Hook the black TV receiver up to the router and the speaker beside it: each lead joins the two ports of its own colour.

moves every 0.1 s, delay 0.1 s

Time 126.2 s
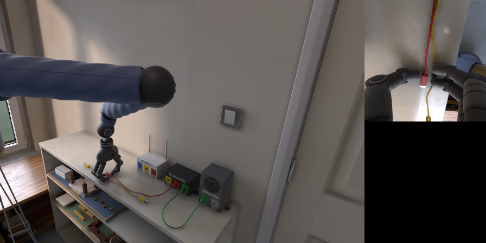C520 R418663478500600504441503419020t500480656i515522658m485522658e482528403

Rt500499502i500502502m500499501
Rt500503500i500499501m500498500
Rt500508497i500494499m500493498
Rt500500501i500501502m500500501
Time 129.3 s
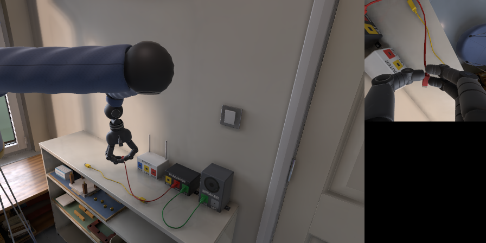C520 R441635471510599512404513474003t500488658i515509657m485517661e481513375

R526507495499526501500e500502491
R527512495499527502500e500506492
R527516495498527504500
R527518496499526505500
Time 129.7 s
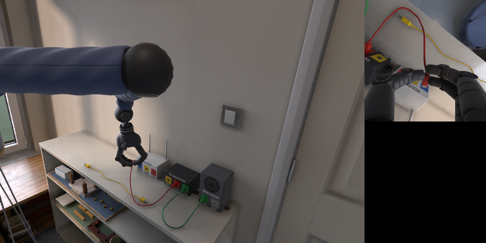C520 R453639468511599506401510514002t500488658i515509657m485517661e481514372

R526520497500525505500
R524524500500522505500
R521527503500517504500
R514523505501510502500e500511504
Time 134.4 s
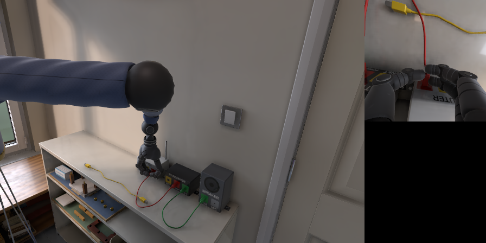C520 R471656473501600502412500548002t500488659i515508657m485517661e482523374

Rt500492500i500510503m500502499
Rt500492501i500510503m500502499
Rt500496500i500509502
Rt500499500i500509503
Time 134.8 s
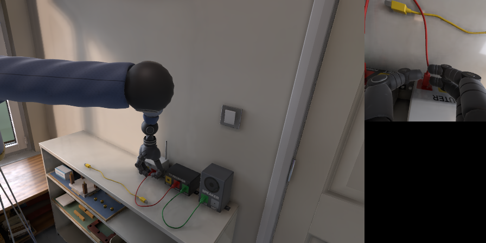C520 R471655473501600503412499548014t500480659i515515659m485520661e482523373

Rt500501500m500498498
Ri500508503m500497498
hold
Ri500509504
Rm500496498
R498497500
R496489498i500509504m500495498
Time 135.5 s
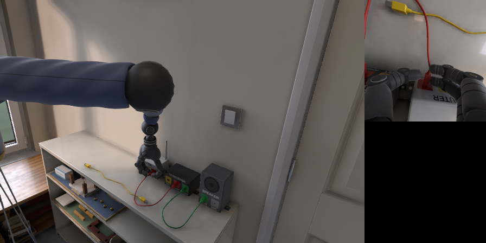C520 R471655473501600503412499548016t500480659i515517659m485521660e482523373

R495480495500502499500i500509504
R495473490501509499500i500498499m500499500
R494473484503516499500t500495500i500499498m500506501e495492472
R494480482505522498500t500493500i500501498m500509501e495496467
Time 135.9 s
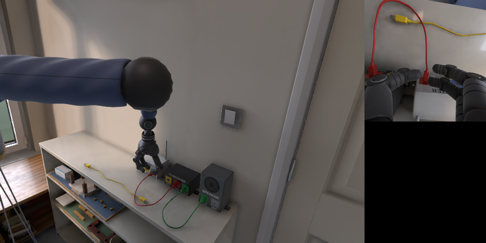C520 R470647470502600504417500556018t500480659i515524662m485517659e481521369

R495489482505526497500
R497494483504527497500
R496498482504527497500
R496496483503527496500
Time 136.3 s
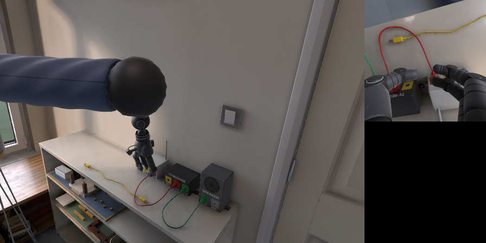C520 R468643463510599509443498582029t500473659i515525660m485525660e479520356

R496497482501527497500e498500493
R496498483499527498500
R497499483498528499500
R497502484498528501500
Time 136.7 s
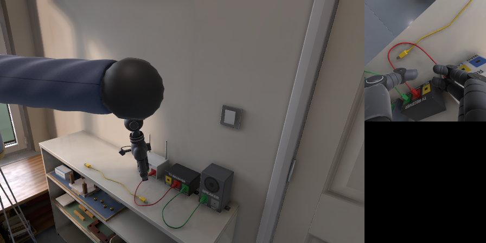C520 R467642455517598505481498598030t500473659i515526660m485525660e478521353

R497503484497527503500
R498503483497527504500e500499499
R498504483497527505500
R497505483498527507500
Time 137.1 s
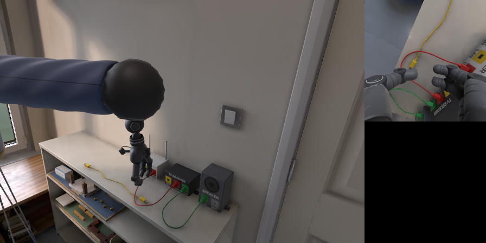C520 R466644447512599496522501598030t500473659i515526660m485525660e478521353

R497507484499526507500
R499516486499522506500
R498525489499516504500
R499525495500509502500
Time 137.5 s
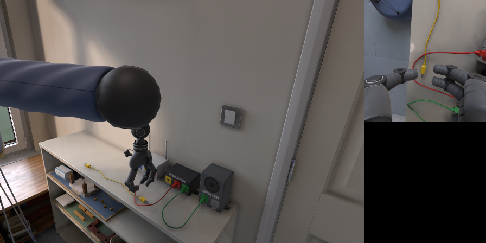C520 R466650441500600492554506584030t500473659i515526660m485525660e477524349

R499519499e501507500
R499509500
R498502500
R498498499500500500500
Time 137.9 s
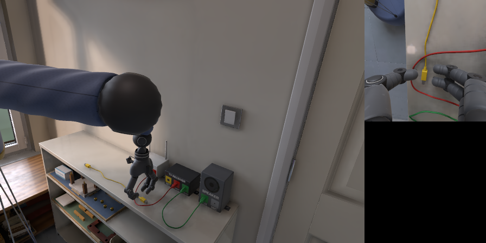C520 R466657440499600492558507581030t500473659i515526660m485525660e477527349

hold
R499499500t500506500i500495500m500496500
R499500499502500498500t500507500m500495500
R499500498505501497500i500495500
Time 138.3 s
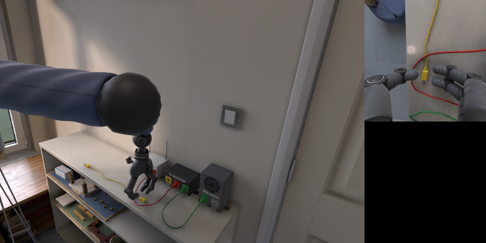C520 R466658440499600492558507581025t500476659i515523660m485524660e477527349

R499500496507502495500t500503500i500495500m500495501
R500500496508502494500t500502500i500495500m500495500
R499501496508502494500t500502500i500495500m500495500
R499501496508502495500t500503500i500495500m500495500
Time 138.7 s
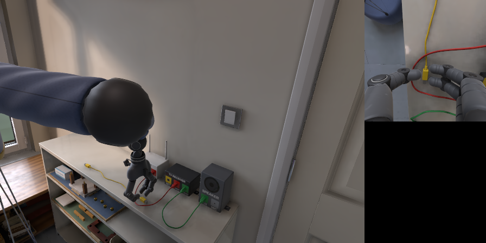C520 R466658438506600502560495579014t500481659i515517660m485518660e474529340

R499501497507502495500t500504500i500496500m500496500
R500501497506501496500t500504500m500497500
R499502499t500501499i500498499m500498499
R499503499502500499500t500505496i500494497m500495497
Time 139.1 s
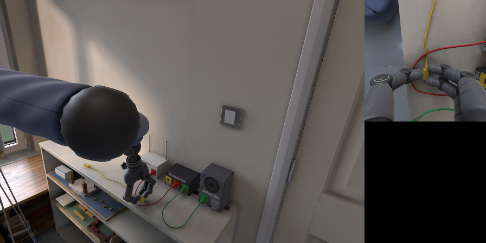C520 R466660437513599511561483577005t500485659i515513660m485513660e470531330

R499504500t500501499i500498499m500499499
R499503500t500504498i500497499m500497499
Rt500499502i500503501m500502502
R498500500m500503503
Rm500504504
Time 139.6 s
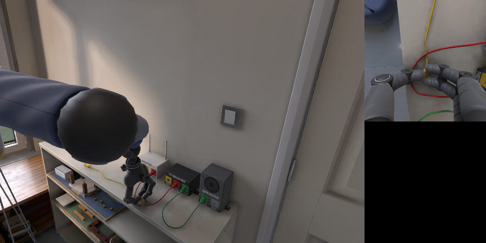C520 R467661437514598512561482577000t500488657i515510659m485510657e469531330

Ri500501501m500504504
Rm500504504
R500500502m500505504
R501500503m500505505
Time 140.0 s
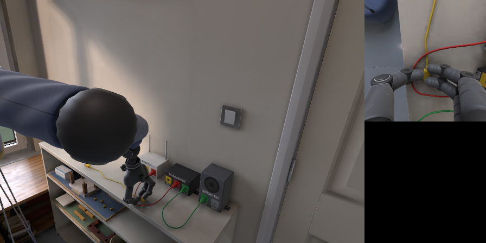C520 R466661437514598512561482577002t500486659i515512660m485511658e469531330

R502500504
R502500504499500501500m500506505
R502501504493500505500m500506505
R501501504488500509500e516493540
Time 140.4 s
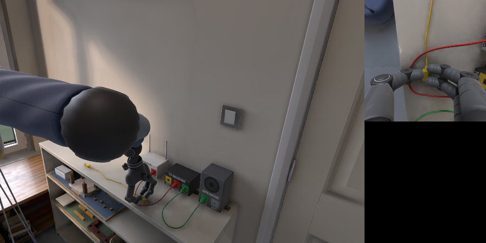C520 R468661439512599510562484577003t500486659i515512660m485512659e470531331

R502501505485500511500
R502501504484500512500m500506506
R502501504484501512500m500507506
R502501503485501511500t500502499
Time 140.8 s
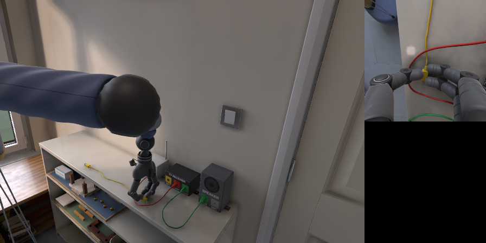C520 R468661440496599490562510578004t500485659i515512660m485511659e477528349

R501502503490500507500m500508506
R500502503
R499502501t500502499
R500500502m500498499
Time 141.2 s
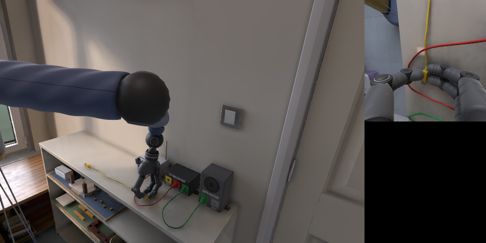C520 R470661441488597479561524576006t500486658i515513660m485518664e480528363

R500500503t500501501m500495496
R500500503m500495496
R500500503t500499502e501497505
R500500502m500498499e502493505
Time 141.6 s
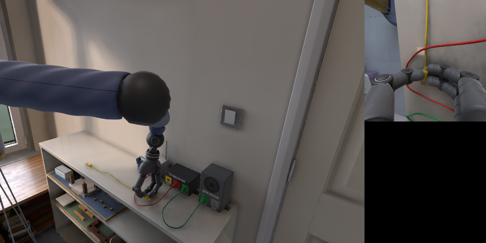C520 R470661442487597479561524576003t500488657i515513660m485514661e481528364

R500499501e501492505
Rt500493503i500505500m500504500e501493503
R499497500t500482504i500513500m500513500
R498495499t500480504
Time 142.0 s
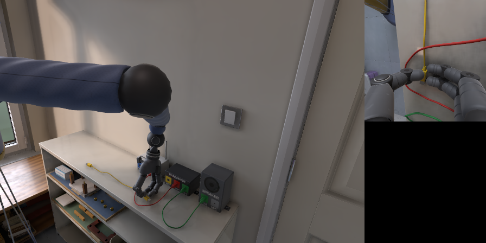C520 R471661443487597479561524576008t500485658i515515660m485515660e481524367

R497495499503498498500t500486500
R495494499505497497500t500499498
R494493498506496496500t500504498
R495494498507495496500
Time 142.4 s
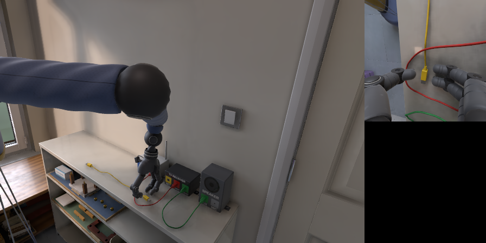C520 R470659442491598483559519578033t500470659i515525660m485525660e480524363

R495495499506495496500
R495496499505497496500
R496497499504498498500
R497497499503498499500
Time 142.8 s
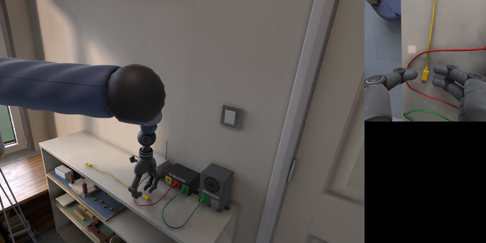C520 R468658442498600491555509583030t500472659i515525660m485526660e478524355

hold
hold
hold
R501506500499502500500t500502499i500498499m500498499
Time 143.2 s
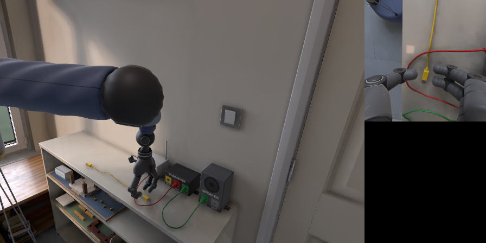C520 R468657442498600493554507584030t500472659i515525660m485526660e478524352

R502513499498503500500t500508496i500493497m500493497e502505510
R501515500t500502499i500498499m500498499e503504508
R500511501t500507497i500494498m500494498
R499505500t500499502i500501501m500501501
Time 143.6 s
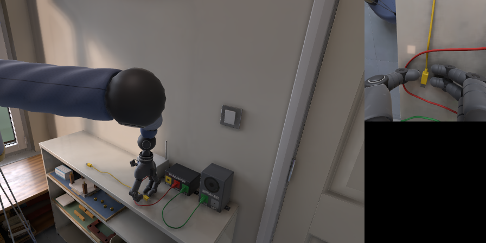C520 R469662442498600491556509582022t500477657i515521659m485522659e478525355

Rt500502500i500497500m500497500
R499499499t500497502i500503503m500502502
Rt500499501
Rt500502500i500500501m500500501
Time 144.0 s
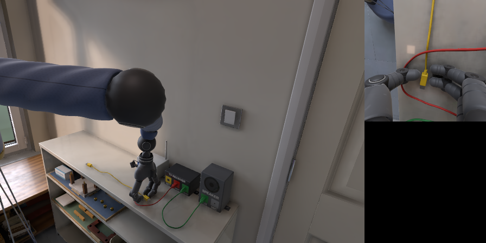C520 R469664442498600491556508582019t500478658i515519658m485520659e479526355

Rt500507498i500497500m500496499
Rt500513494i500491497m500490496
Rt500519489i500485493m500484492
Rt500519489i500484492m500483492
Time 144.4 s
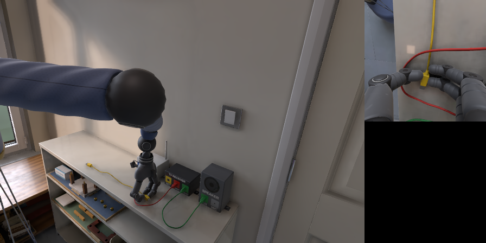C520 R469664442498600491556508582008t500485655i515515657m485516658e479526355

Ri500486493m500483492
Rt500519488i500486493m500482491
Rt500520487m500481490
Ri500485493m500480490
hold
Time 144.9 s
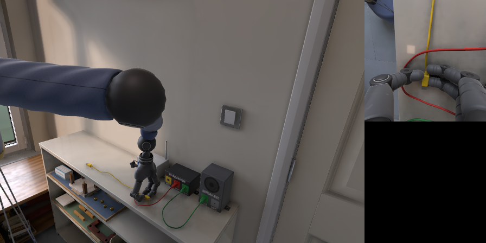C520 R469664442498600491556508582005t500487657i515512657m485516659e479526355

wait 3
Rt500521486i500485492m500479489
hold
hold
R500490501
R502480502500498500500
R504475504500490498500m500479489
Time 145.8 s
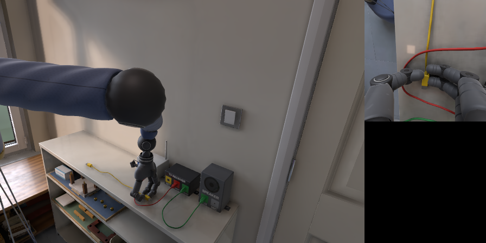C520 R470662442498600491556508582004t500486657i515511658m485516660e478525355

R506477506500481495500t500518489i500487494m500482491
R507485506501475493500t500516490i500489495m500484492e500490503
R506492505501473493500e499495497
R506494505502473494500t500517489i500488494m500483491e498498493
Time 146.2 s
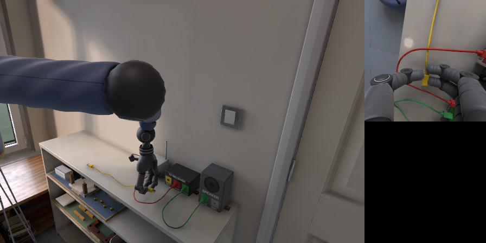C520 R473654444506600492535505594004t500486658i515511658m485516660e478521355

R506495504502472495500t500519487i500486492m500481490
R507494505503472496500t500522485i500484491m500479488
R506496504503472497500t500523484i500483490m500478487
R507495504502472499500
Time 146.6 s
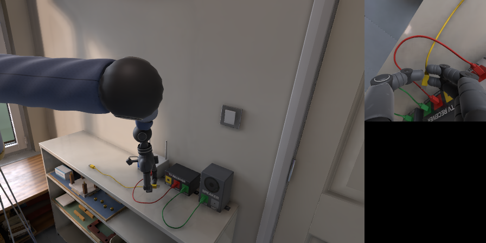C520 R476652446515599500494501600004t500486658i515511658m485516661e477521350

R507495505501472500500e495500484
R508496505500472502500e497499491
R508495505498472503500e499498497
R508495506497472503500e501496504
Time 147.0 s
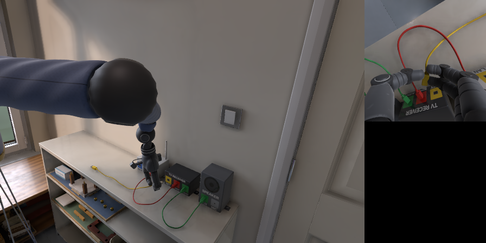C520 R480651448513599507454500589004t500487658i515511658m485516661e475521345

R508497506497472503500
R508502508497475502500e503508510
R508509509496479502500e505512515
R507515509497487501500e506510518
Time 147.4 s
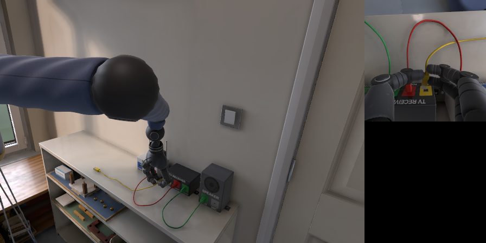C520 R484651451506600506423501563004t500487658i515511658m485516661e476520347

R505514508499494500500e504506514
R502508504
Rt500521485i500484491m500478488
R499497500t500519488i500486493m500481490
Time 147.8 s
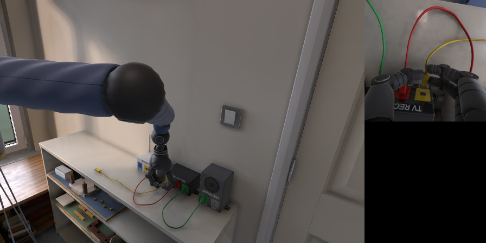C520 R487657454504600504415501553004t500487658i515511658m485516661e478523354

Rt500516489i500488494m500483491
Rt500517489
hold
hold
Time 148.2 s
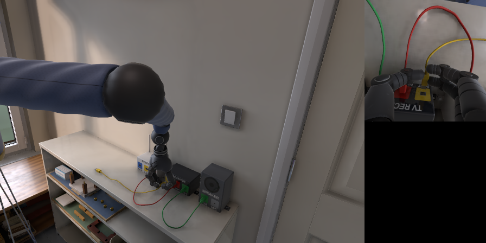C520 R487657454504600504415501553004t500486659i515511659m485515661e478523353

R500497502501499500500
R501496503501498500500
R502496504
R502498505
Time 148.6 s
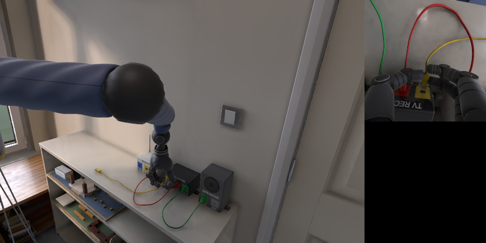C520 R487656455504600505414500551004t500486659i515511659m485515661e478523353

R502499505
R502498504
R502498504
R503498505t500519487i500486492m500481490
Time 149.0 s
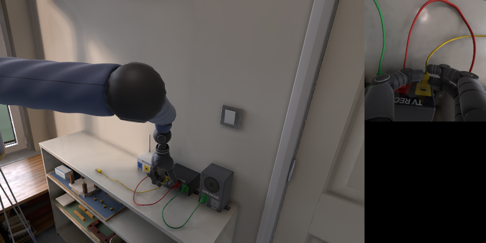C520 R489656457504600505414501552004t500487659i515511659m485515661e478523355

R504498506t500521485i500484491m500479488
R504499507t500523483i500482489m500477486
R505500508
R506500509m500476486
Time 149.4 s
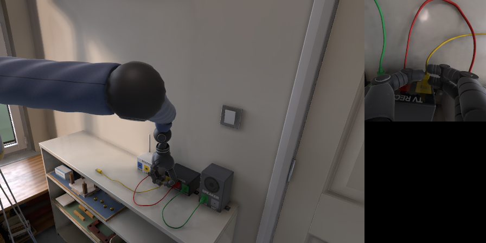C520 R489656458505600505415501553004t500487659i515511659m485516661e479523357

R507500510501498501500
R507501510
R507501510
R507501510
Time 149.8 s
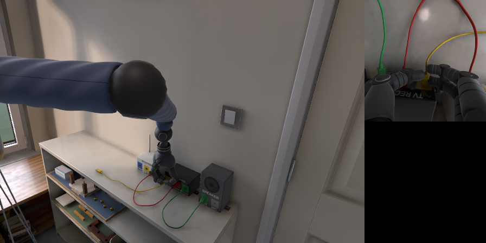C520 R490656459505600504415502553003t500487659i515511659m485516662e479523359

R508501512
R499499501500500500500
R499500500501499501500
hold
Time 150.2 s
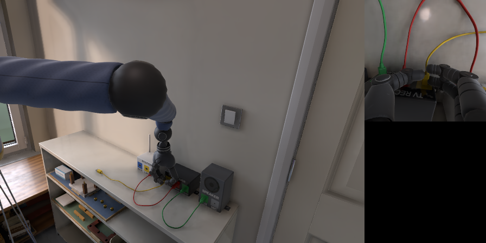C520 R491656460506600503415504553003t500487659i515511659m485516662e480523360

hold
R500500502
hold
hold
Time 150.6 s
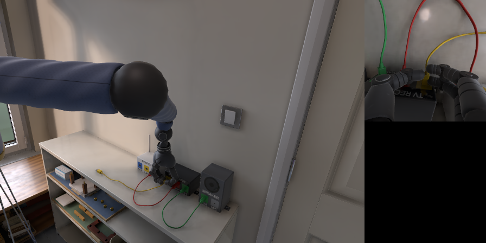C520 R491656459505600503415503552003t500487659i515511659m485516662e479523359

R500501501502499502500
R499501500t500524482i500481489
R499501499t500520485i500484491m500479487
Rt500509493i500494496m500489493
